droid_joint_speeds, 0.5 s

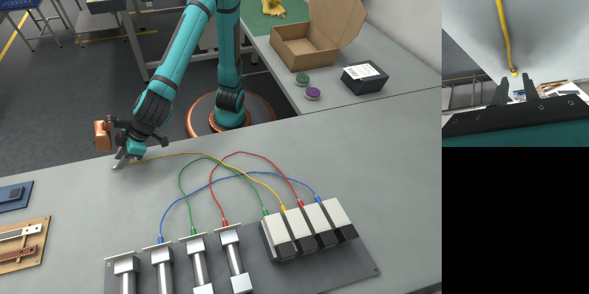R joints 20 0 113 -44 43 71, 661 -324 33, 30 -60 -74, 90 44 0, 30. Camera 1035 35 625, -60 -6 -80, -7 100 -3

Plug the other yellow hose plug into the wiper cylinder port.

[0.00, 0.02, 0.01, -0.02, -0.01, 0.03, 0.73]
